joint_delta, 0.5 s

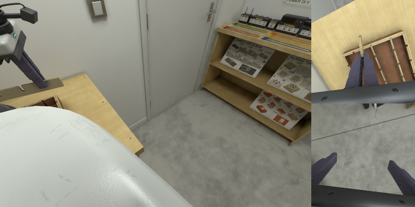R joints 125 82 -106 123 -76 103 -106, 335 -368 161, 0 0 -100, 53 85 0, 128. L joints 74 135 -60 118 105 -96 143, 153 574 186, 5 9 -99, -41 -90 -10, 5. Torso joints 352. Base. Head 41 46. Camera 130 53 462, 52 46 -72, 66 -75 0

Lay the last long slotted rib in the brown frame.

R500501500500499500500500 L555545331446396600510495 B500500500
